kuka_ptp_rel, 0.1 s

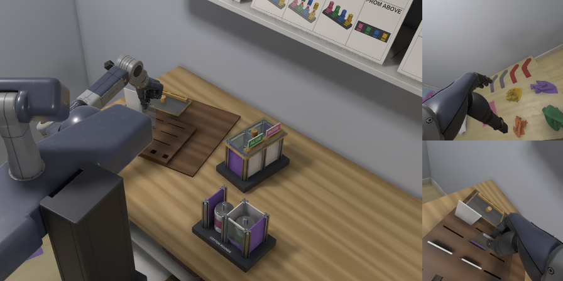R joints 30 66 69 70 -56 -68 -7, 313 -719 113, -1 9 -100, 6 -99 -9, 0, tips 15 39 125, 17 52 126, 6 45 63, -10 41 57, -21 41 51. L joints -58 79 38 77 -59 -98 0, 544 -43 337, 0 0 -100, -100 0 0, 96, tips 15 12 123, 21 -106 124, 4 -106 125, -13 -107 122, -28 -104 102. Torso joints 578. Base. Camera -668 465 1292, 39 -64 -66, -85 -53 1

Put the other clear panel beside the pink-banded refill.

R: PTP_REL {A1 -0.18, A2 1.28, A3 -0.64, A4 1.21, A5 -0.76, A6 -1.58, A7 -0.48}
R: GRIP(0.1)
L: PTP_REL {A1 -0.01, A2 -0.06, A3 0.02, A4 0.06, A5 0.02, A6 0.02, A7 -0.01}
